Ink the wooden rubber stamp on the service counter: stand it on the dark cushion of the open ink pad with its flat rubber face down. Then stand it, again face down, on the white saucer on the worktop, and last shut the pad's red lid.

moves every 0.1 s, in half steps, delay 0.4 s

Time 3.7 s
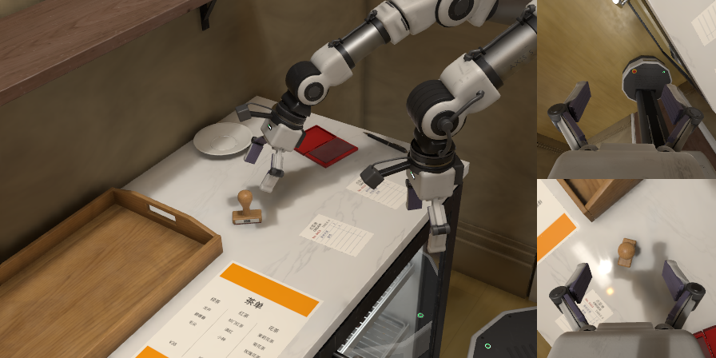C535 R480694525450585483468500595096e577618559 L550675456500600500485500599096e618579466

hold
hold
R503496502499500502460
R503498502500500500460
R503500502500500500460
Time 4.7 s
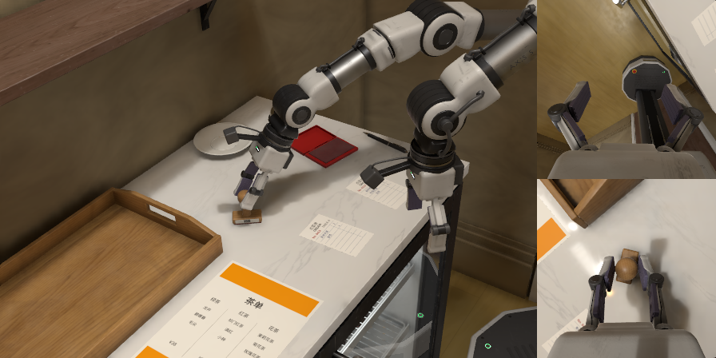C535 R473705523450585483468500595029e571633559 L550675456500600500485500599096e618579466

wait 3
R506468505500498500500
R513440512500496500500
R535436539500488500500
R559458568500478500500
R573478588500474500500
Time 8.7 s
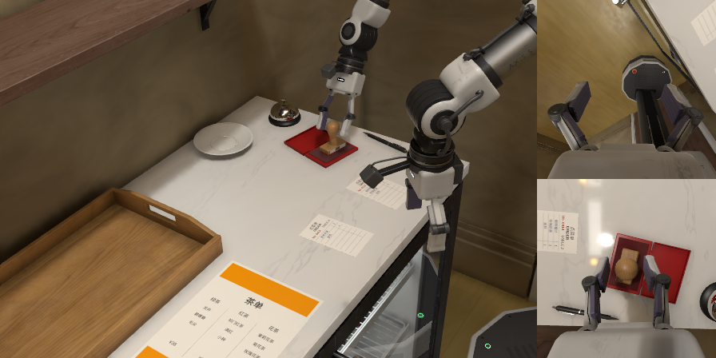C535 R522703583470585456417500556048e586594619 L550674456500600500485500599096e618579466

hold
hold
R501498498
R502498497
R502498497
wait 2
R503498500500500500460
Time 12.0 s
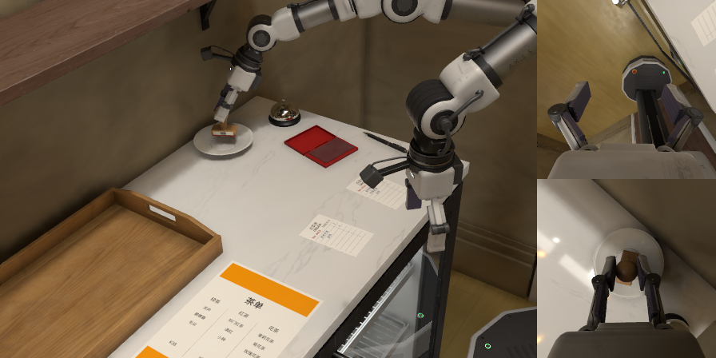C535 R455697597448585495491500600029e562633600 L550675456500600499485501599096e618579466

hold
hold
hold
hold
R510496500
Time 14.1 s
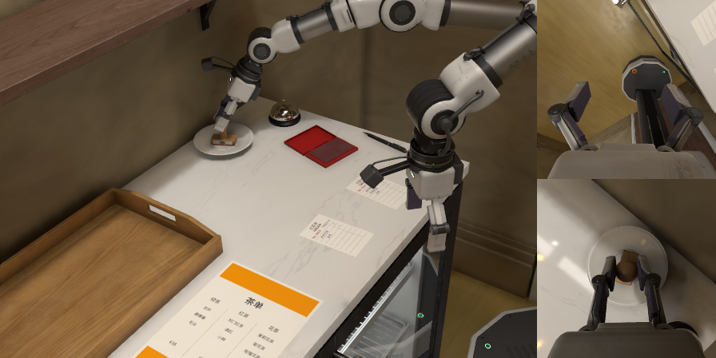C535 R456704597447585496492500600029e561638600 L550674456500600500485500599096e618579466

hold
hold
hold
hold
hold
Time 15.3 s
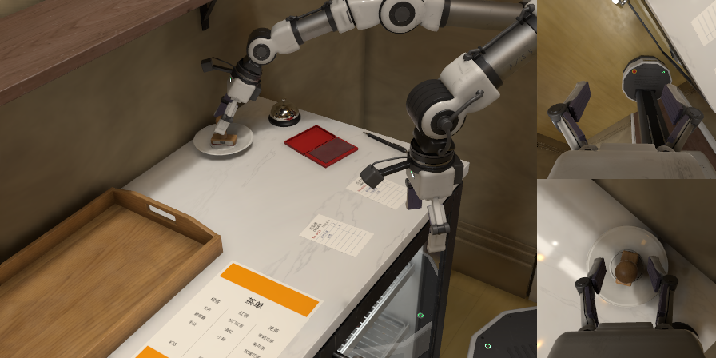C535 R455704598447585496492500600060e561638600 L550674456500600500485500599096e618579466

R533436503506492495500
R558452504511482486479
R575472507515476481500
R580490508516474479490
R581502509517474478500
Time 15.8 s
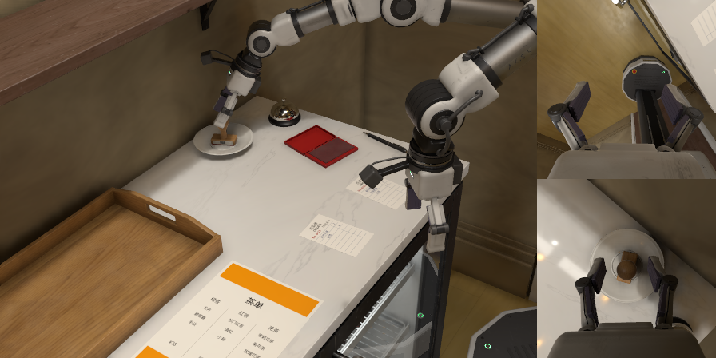C535 R456699598448585496491500600060e562635600 L550675456500600500485501599096e618579466

R580506508518474476492
R580514508518474476500
R581522509517474478500
R581532509517474478500
R581542509517474478500
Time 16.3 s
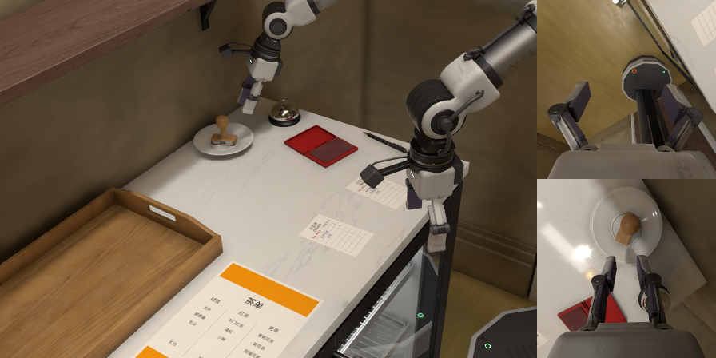C535 R474694599462593498470490595026e568616602 L550674456500600500485500599096e618579466

R577550508517476478500
R572554507516478479497
R561546506513480482500
R546534505509486484500
R526516502504492491500
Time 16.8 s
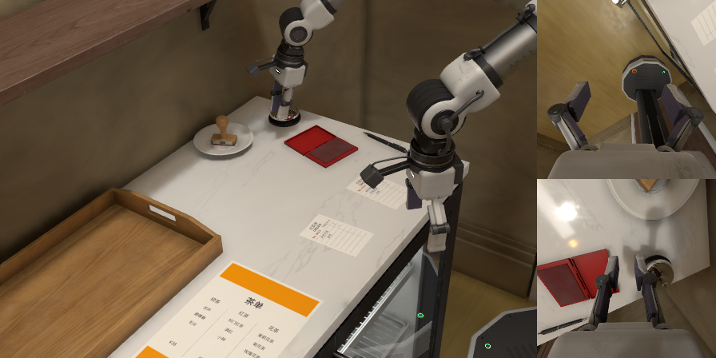C535 R491700601478597505449484585022e573608603 L550674456500600500485500599096e618579466

R512506501
hold
hold
hold
hold
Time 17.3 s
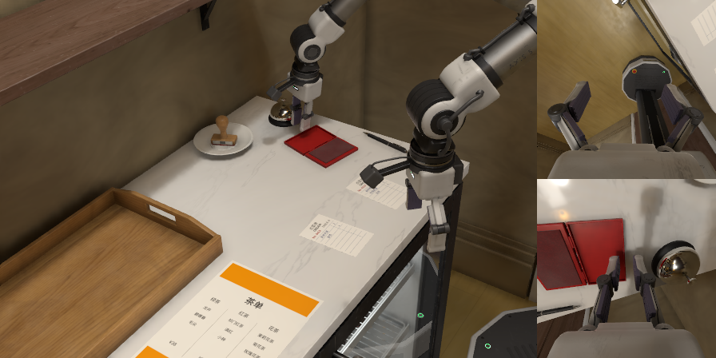C535 R504710603490599512435485575019e573608602 L550675456500600500485500599096e618579466

hold
hold
R500498500
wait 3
R504514498502500501496
R506530499
R504532501500500500500
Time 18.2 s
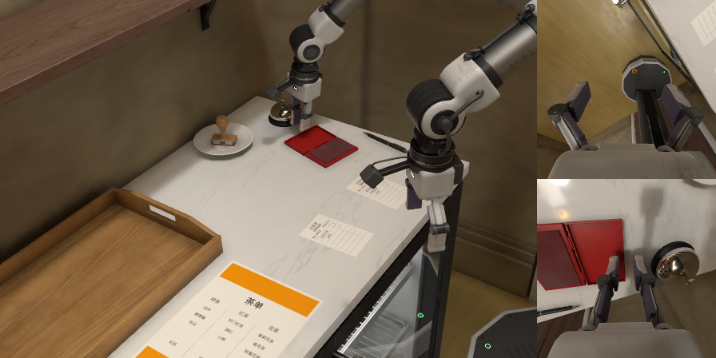C535 R504710603490599511435485575019e572608602 L550674456500600500485500599096e618579466

R502520501
R503508500
hold
R504498498
hold
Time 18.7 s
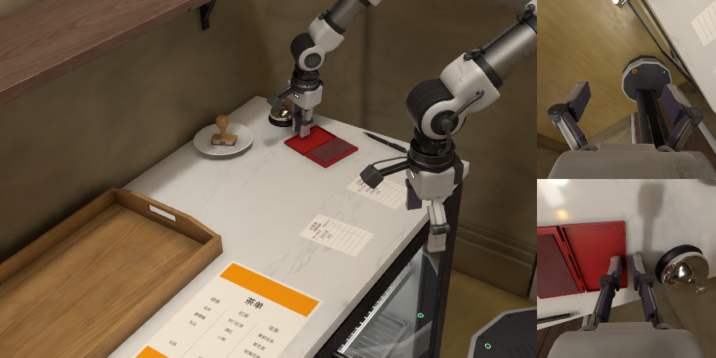C535 R504715603490599512435484575015e571611601 L550675456500600500485500599096e618579466

R500498500500500500485
R502498501
hold
hold
R503498500
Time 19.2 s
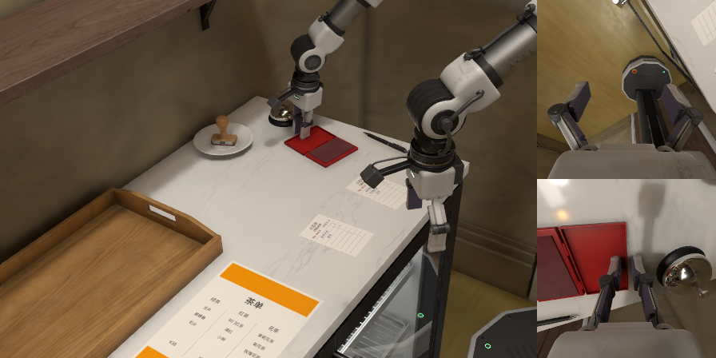C535 R504716603490599512435484575015e571611601 L550674456500600500485500599096e618579466

hold
R503496500
R503492500
R504484498506500505500
R505478496518500516500
R508474493527500523500
R510476490529500525500
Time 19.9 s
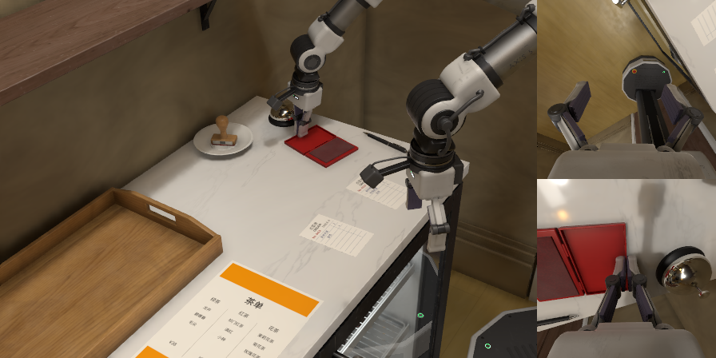C535 R504716603490599512435485575001e571612602 L550674456500600500485500599096e618579466

R510476490529500525500
R510478490529500525500
R512478491529500525500
R513480490529500525500
R514480488529502525500
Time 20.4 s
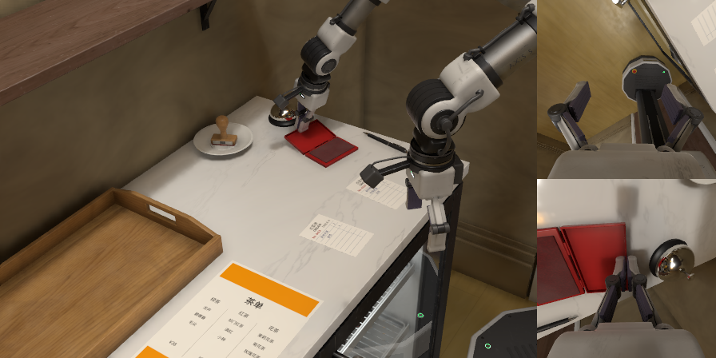C535 R505712602477594527439465571001e574605595 L550674456500600499485501599096e618579466

R512482487531502526500
R514484485531500526500
R514484485531500526500
R516486485529500525500
R516488485529500525500
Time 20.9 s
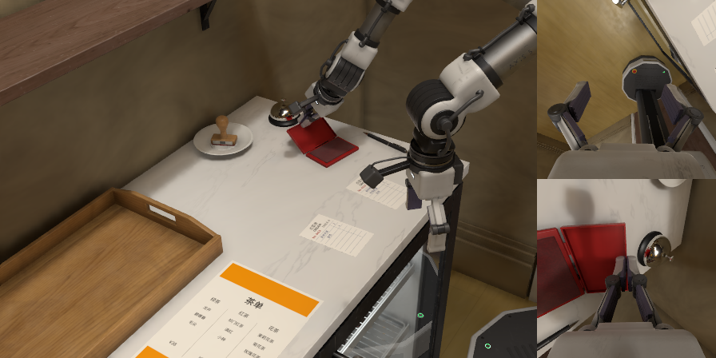C535 R507707600460579546448439560001e578602580 L550675456500600499485501599096e618579466

R514490488523500520500
R508494493512500511500
R503498500503500502512
hold
hold
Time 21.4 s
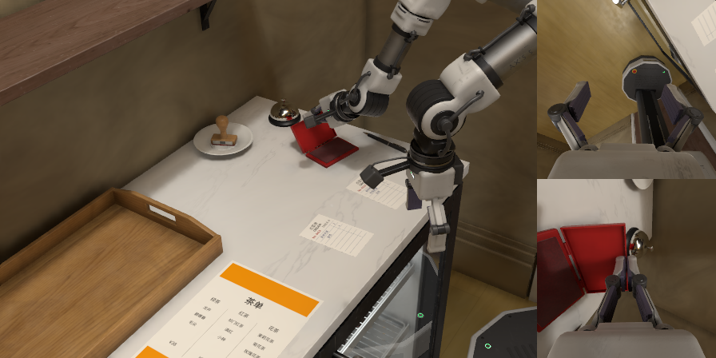C535 R510703595444552565466414539001e580607564 L550675456500600500485500599096e618579466

hold
R502500501494500495508
R503502502482500484500
R502504504473500477509
R502506504468500473500
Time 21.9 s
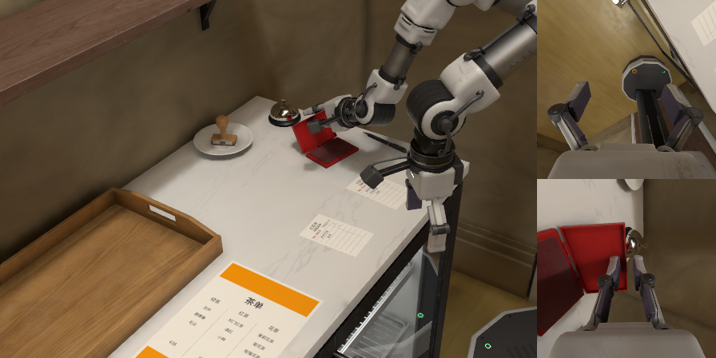C535 R511703595442546567470411534018e581608561 L550675456500600500485500599096e618579466

R499510504468500473506
R499510504468500473500
R499510504468500473500
R499508504468500473500
R498508506468500473500
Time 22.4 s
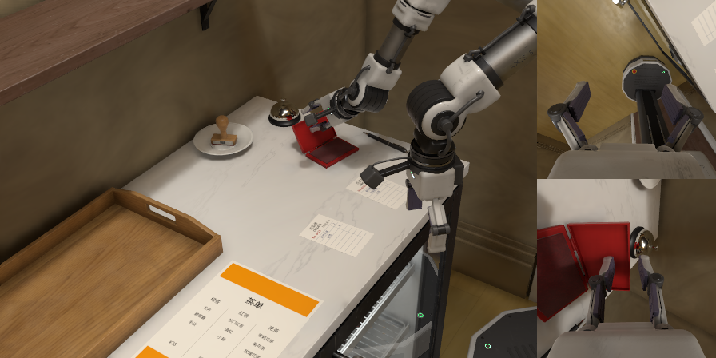C535 R511704595450563559459422548035e581603567 L550675456500600500485500599096e618579466

R499508504468500473500
R500512503466500472500
R502514501468500473500
R503514500468500473500
R505510496468498473500
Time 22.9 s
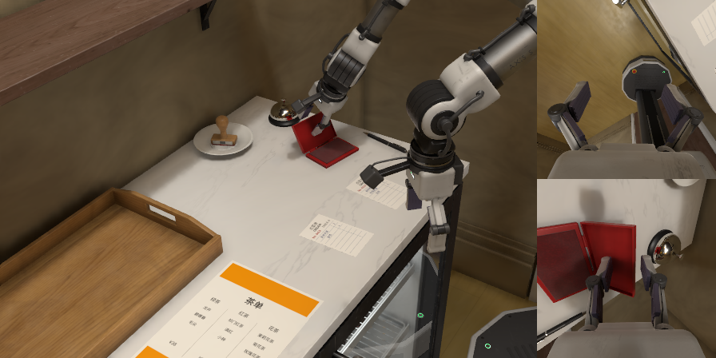C535 R510706596465584541445446564040e579599583 L550675456500600500485500599096e618579466

R506504495474498478500
R505500496486498489500
R504500498495500496500
R503498500
hold
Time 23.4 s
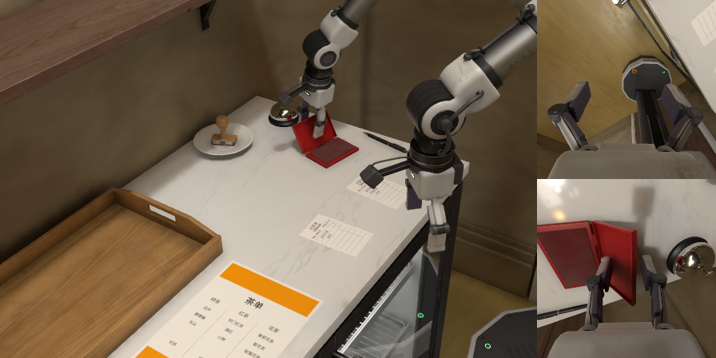C535 R510710596490599512436484575040e575604597 L550675456500600500485500599096e618579466

R503498500500500500486
R503498500
hold
hold
R503498500503500502500
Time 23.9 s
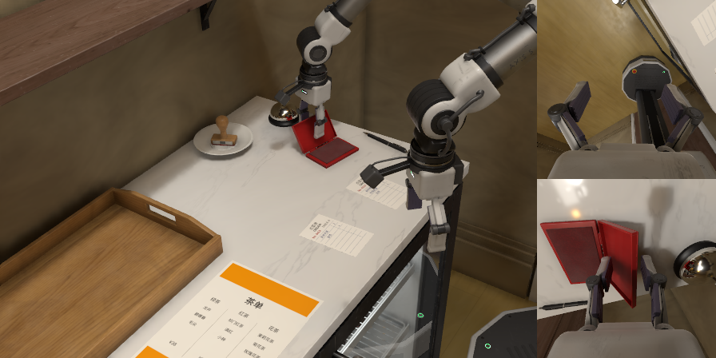C535 R510710596495600506435492575040e574605599 L550674456500600500485500599096e618579466

R505494496513500510500
R509492492523500520500
R514490488529500525500
R515490486531500526500
R512492487531500526500
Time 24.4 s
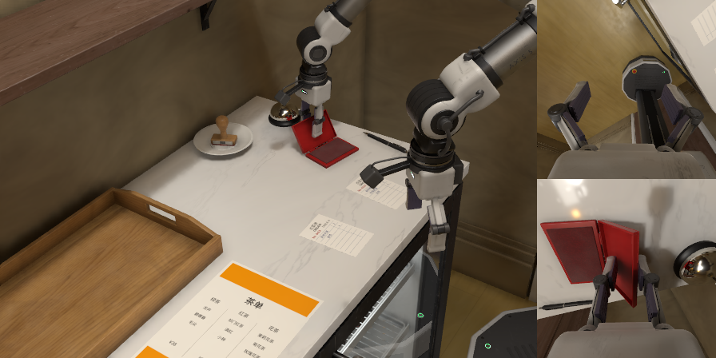C535 R510710596495600506435492575026e574605599 L550675456500600500485500599096e618579466

R511492488531500526500
R511494488531500526500
R513496490529500525500
R514498488528500526500
R514498488529500527500
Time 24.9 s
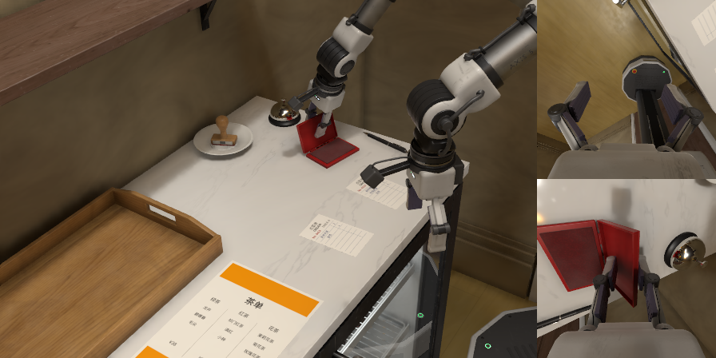C535 R513708593476593528439463570027e579599586 L550674456500600500485500599096e618579466

R511500488531500526500
R511498488526500522500
R516488485506502505500
R522480481484502485500
R527482475469500474500
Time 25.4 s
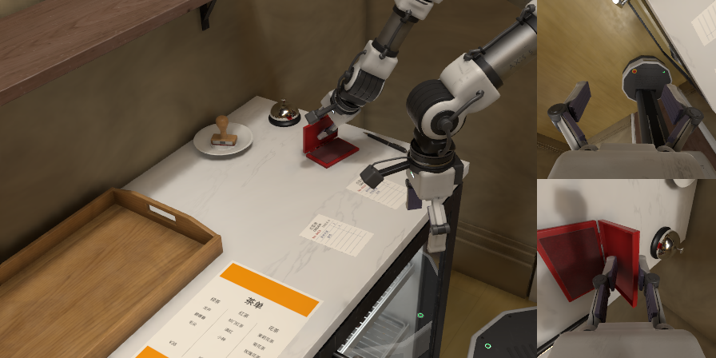C535 R515707590456575550451434557026e583601567 L550675456500600500485500599096e618579466

R531496469466500472500
R530506467466500472500
R525508471466500472500
R520510477466500472500
R516514482466500472500
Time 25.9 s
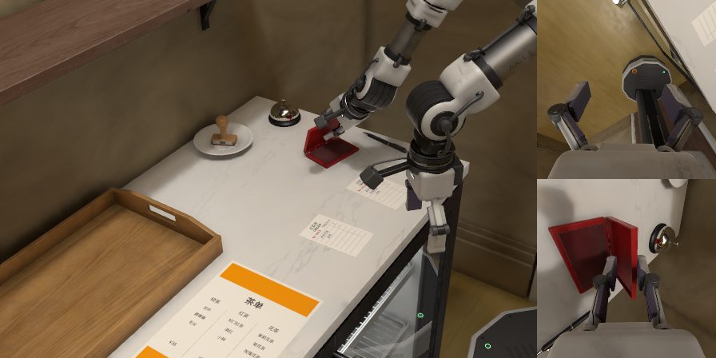C535 R520705585457575551451433556026e588599561 L550675456500600500485500599096e618579466

R515518484465500473500
R514520485468500476500
R512526487478500483500
R510532490
R508530493
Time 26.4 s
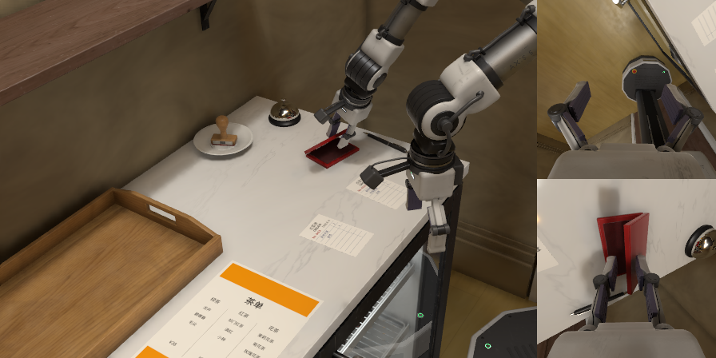C535 R525707578477593528439464571026e587595569 L550675456500600500485500599096e618579466

R505526496
R504516498
hold
L499500502
hold
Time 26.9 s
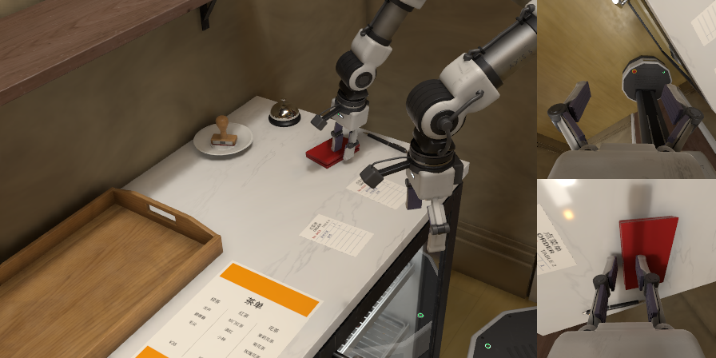C535 R528714575489598513436483575027e582598575 L550675456500600500485500599096e618579466

hold
R503482502497500498508
R506450502495500496540
R512418501487500490540
R523406503482500484540
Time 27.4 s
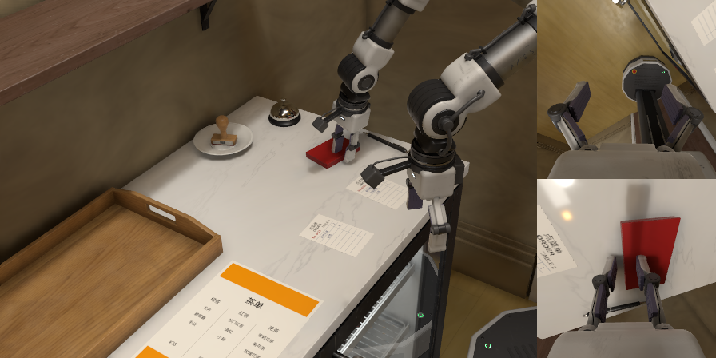C535 R528715575488598514436481575028e582599574 L551674456500600500485500599096e617579466

R523416503482500484531
R518436503485500486500
R509466502490500493500
R503488500495500496500
hold
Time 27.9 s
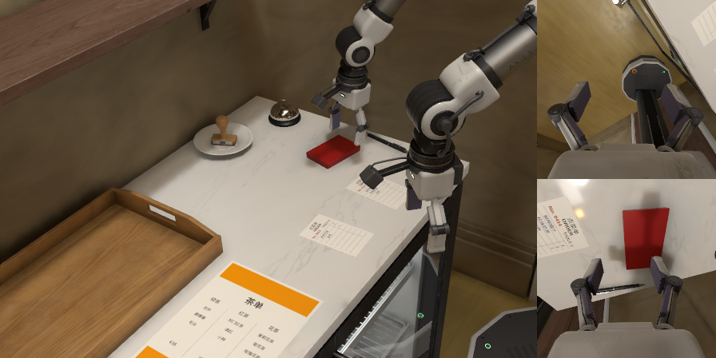C535 R531699575495600506435492576071e588590579 L550674456500600500485500599096e618579466

hold
hold
hold
hold
R502498501
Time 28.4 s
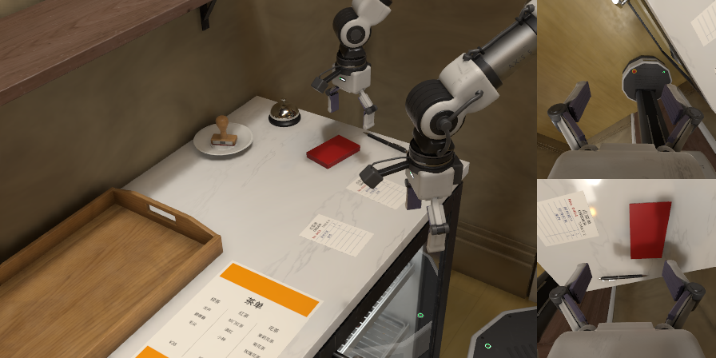C535 R532694575500600500435500576096e591586584 L550675456500600500485500599096e618579466

hold
hold
hold
hold
hold
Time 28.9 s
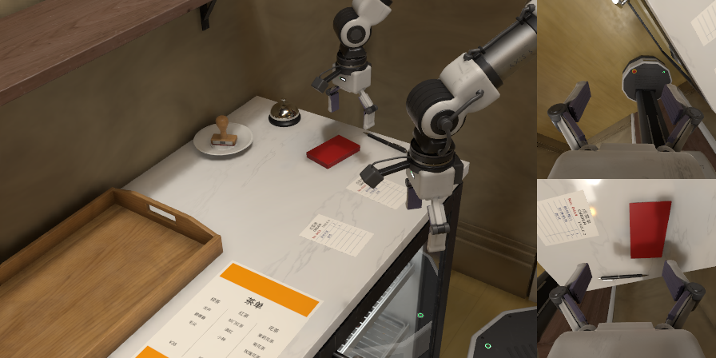C535 R532693575500600500435500576096e591586584 L550674456500600500485500599096e618579466

hold
hold
hold
hold
hold
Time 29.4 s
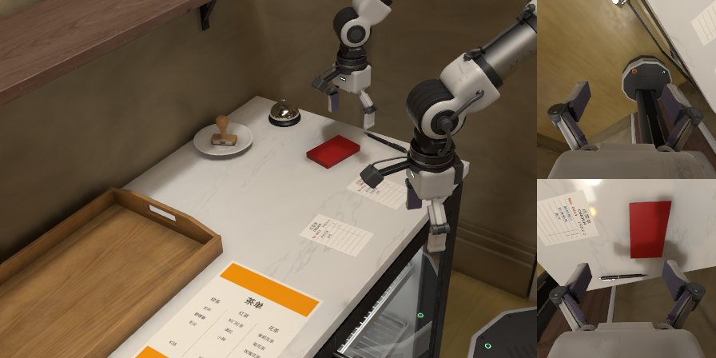C535 R532693575500600500435500576096e591586584 L550674456500600500485500599096e618579466

done
